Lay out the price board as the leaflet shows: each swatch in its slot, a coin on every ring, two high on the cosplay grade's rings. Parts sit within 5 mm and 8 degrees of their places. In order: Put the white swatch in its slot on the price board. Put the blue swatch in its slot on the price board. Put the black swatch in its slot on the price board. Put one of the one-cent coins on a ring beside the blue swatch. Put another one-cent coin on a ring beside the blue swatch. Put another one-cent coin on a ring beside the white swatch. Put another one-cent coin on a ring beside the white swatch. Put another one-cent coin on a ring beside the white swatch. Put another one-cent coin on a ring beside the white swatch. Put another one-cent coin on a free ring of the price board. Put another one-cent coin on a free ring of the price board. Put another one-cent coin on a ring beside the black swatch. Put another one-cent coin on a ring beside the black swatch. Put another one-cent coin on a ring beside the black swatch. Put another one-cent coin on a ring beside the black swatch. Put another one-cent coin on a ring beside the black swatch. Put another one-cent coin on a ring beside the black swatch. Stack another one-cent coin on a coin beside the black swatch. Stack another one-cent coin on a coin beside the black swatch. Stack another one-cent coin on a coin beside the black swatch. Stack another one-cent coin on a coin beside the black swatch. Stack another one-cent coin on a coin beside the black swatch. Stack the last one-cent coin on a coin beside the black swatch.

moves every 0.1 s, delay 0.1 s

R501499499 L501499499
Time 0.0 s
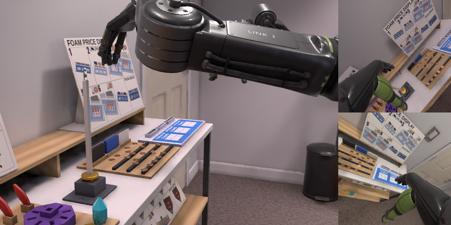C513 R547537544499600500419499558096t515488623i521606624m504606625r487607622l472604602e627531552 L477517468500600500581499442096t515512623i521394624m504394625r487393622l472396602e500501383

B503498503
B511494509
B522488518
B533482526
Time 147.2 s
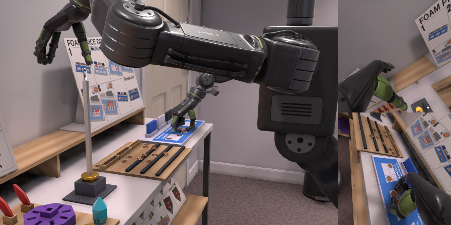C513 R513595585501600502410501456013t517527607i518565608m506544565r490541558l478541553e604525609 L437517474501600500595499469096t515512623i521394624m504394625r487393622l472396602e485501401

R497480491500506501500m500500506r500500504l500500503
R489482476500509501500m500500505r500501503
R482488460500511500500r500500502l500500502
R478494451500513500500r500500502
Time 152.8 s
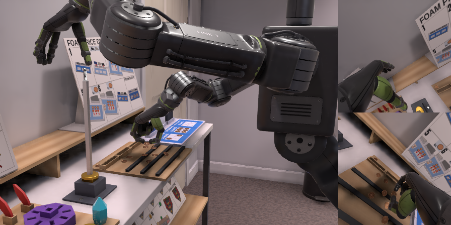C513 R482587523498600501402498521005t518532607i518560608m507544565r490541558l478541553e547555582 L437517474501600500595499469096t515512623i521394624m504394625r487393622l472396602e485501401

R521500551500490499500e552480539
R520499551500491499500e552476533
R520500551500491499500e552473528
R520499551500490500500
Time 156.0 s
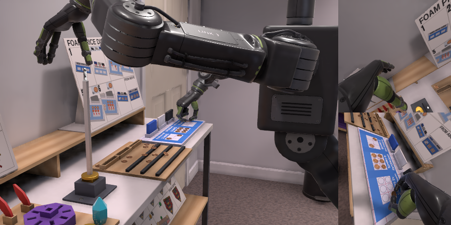C513 R518595623501600501410502457005t518532607i518560608m507544565r490542558l478541552e605524609 L437517474501600500595499469096t515512623i521394624m504394625r487393622l472396602e485501401

R501500499500500501500t499501499i500497499
R501502498t500500501i500499500
Rt500498500i500502500
Rt500495500i500505500
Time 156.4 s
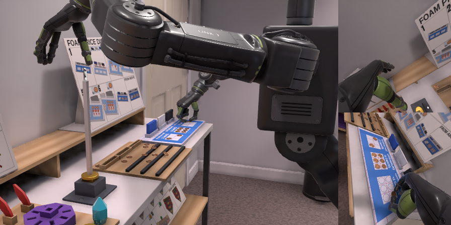C513 R519596623501600501410501457005t518531607i518560608m507544565r490542558l478541552e605524609 L437517474501600500595499469096t515512623i521394624m504394625r487393622l472396602e485501401

R500495499t499491500i499510499m500500502r500500502l500500502
R500490498t499494501i499508500m500499505r500500503l501498503
R500483496500502500500t499497500m500500506r500499504l500499503
R498480490500504500500t500500499m500500506r500500504l501498503
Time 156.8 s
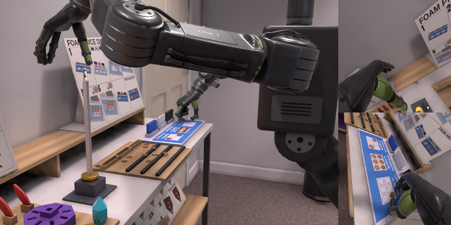C513 R518593622501600501410501457018t517523608i517569608m507544568r490542560l479540555e605524609 L437517474501600500595499469096t515512623i521394624m504394625r487393622l472396602e485501401

R491482474500507501500m500500504l501498503
R484487457500510501500m500500503r500500502l501499503
R481492448500511500500r500500502l500500502
R480496446500511500500
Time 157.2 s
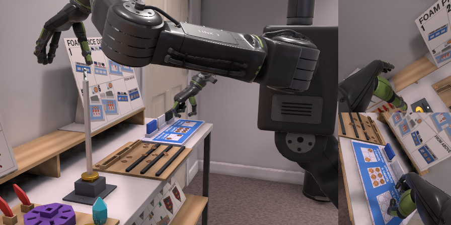C513 R514587609500600501405501468018t517524607i517569608m507544573r490542564l479539558e608520609 L437517474501600500595499469096t515512623i521394624m504394625r487393622l472396602e485501401

R480499446499510501500r500499501l500500501
R481500446499510501500r500499501e481512502
R481499446500511500500
R480498446500511500500r500499501
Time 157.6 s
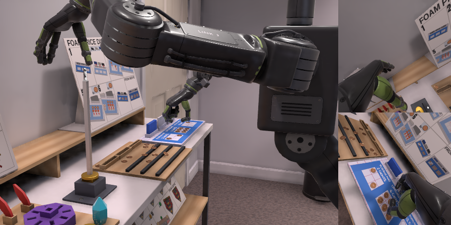C513 R505587586500600501402500483018t517524607i517569608m507544574r490541565l479539559e603524609 L437518474501600500595499469096t515512623i521394624m504394625r487393622l472396602e485501401

R480499446500511501500
R480499447500511501500
R481498447500511501500
R481498447500511501500
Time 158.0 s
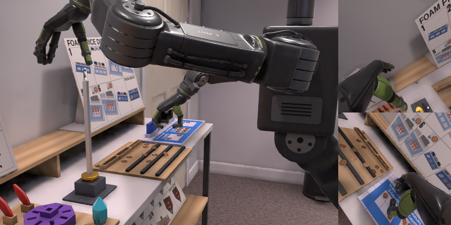C513 R497587563499600501400499499018t517524606i517569608m507544574r490540566l479539559e587535608 L437517474501600500595499469096t515512623i521394624m504394625r487393622l472396602e485501401

R480499446500511500500
R480499446500511500500
R481499447501511500500e443523464
R481500447501511501500e446518460
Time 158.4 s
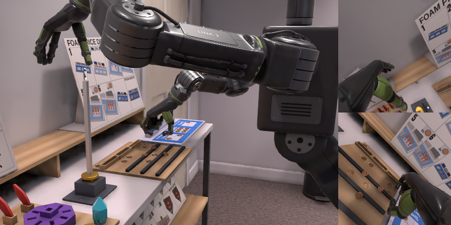C513 R488587539498600500401498516018t517524607i517569608m507544574r490540566l479539559e564549597 L437517474501600500595499469096t515512623i521394624m504394625r487393622l472396602e485501401

R481502448500510501500
R483506451500510500500
R489511467500508500500
R495515484500505501500
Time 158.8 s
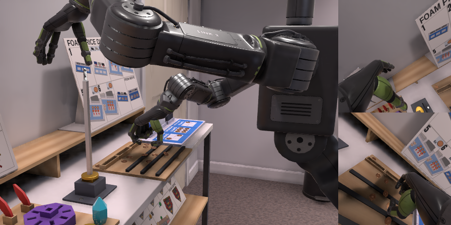C513 R481589518498600501405498531018t517524607i517569608m507544574r490540566l479539559e543557578 L437518474501600500595499469096t515512623i521394624m504394625r487393622l472396602e485501401

R499513495
R501509499
R501504501500500500500
R501501501
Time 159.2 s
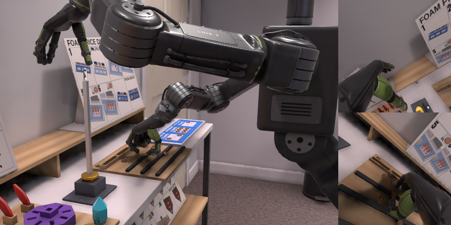C513 R480594515497600501406497534018t517524607i517569608m507544574r490540566l479539559e542560573 L437517474501600500595499469096t515512623i521394624m504394625r487393622l472396602e485501401

hold
hold
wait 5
R501499502
hold
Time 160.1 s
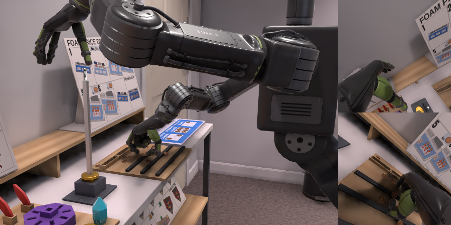C513 R480594515498600501406497534018t517524607i517569608m507544574r490540566l479539559e542560573 L437518474501600500595499469096t515512623i521394624m504394625r487393622l472396602e485501401

hold
hold
R501501501t500505500i500495500
R501503502
Ri500495500
